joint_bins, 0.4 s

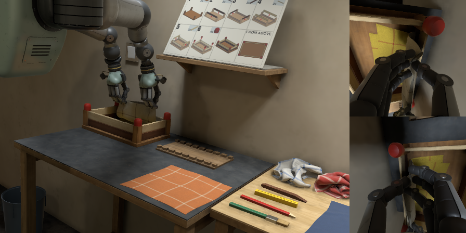R joints 93 -7 -123 36 -68 14 -33, 730 -73 145, 22 -14 -97, -96 12 -23, 3, tips 0 -5 141, 23 10 144, 0 16 145, -23 -5 144. L joints 92 8 -120 46 -54 18 -51, 748 115 126, 21 -13 -97, 97 -12 23, 1, tips 0 16 143, 23 4 144, 0 -2 146, -23 4 144. Torso joints 793. Base. Camera -612 -873 480, 86 44 -24, 48 -88 9

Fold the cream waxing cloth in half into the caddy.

128 134 134 143 126 123 133 0 128 128 128 128 128 128 128 128 128 128 128 128 128 135 131 141 127 123 131 0 128 128 128 128 128 128 128 128 128 128 128 128 128 128 128 128
